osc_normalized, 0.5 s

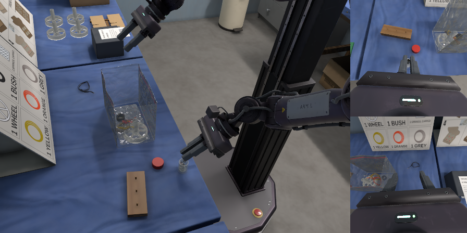R 421 -199 186, 76 6 -65, 8 -100 0, 60. L 349 208 72, 73 -8 -68, -11 -99 0, 8. Base. Camera 613 687 748, -29 -65 -70, -94 34 8

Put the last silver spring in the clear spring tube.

[0.000, 0.000, 0.000, 0.000, 0.000, 0.000, -0.09, -0.026, -0.007, -0.046, 0.000, 0.000, 0.000, 1.00, 0.000, 0.000, 0.000]
